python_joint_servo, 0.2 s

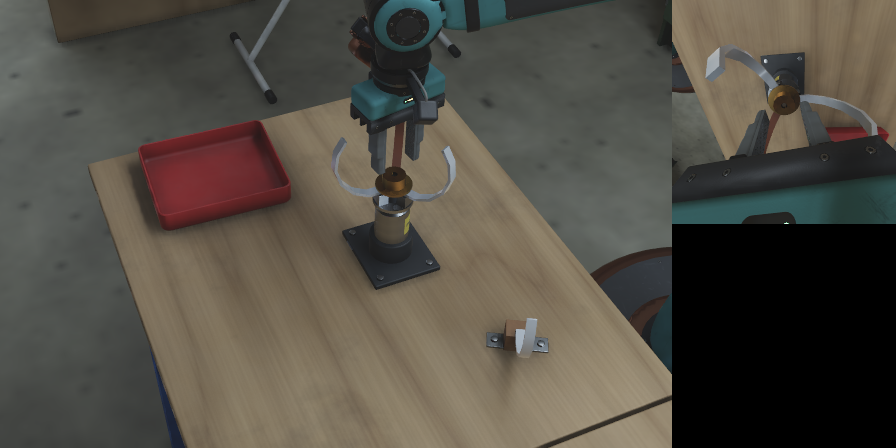R joints 10 -5 105 0 80 63, 593 -91 179, 0 0 -100, 96 29 0, 42. Camera 906 810 988, -18 -69 -70, -97 25 0
arm.servo_j([0.170, -0.093, 1.839, 0.001, 1.396, 1.105])
arm.gripper.move(0.042)

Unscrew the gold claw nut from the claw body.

arm.servo_j([0.168, -0.091, 1.882, -0.004, 1.346, 1.104])
